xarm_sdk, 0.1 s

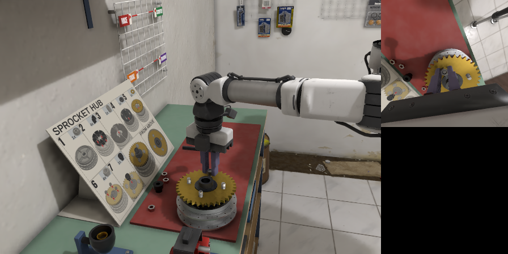R 584 329 111, 0 0 -100, -100 -7 0, 16. Base. Camera 193 902 558, 56 -71 -42, -80 -60 -5
arm.set_servo_cartesian([584.4, 329.2, 111.1, -179.9, 0.0, -86.2])
arm.set_gripper_position(126)
base.move(0.0, 0.0, 0.0)

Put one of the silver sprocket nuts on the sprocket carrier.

arm.set_servo_cartesian([584.6, 329.2, 111.2, -179.9, 0.0, -116.9])
arm.set_gripper_position(50)
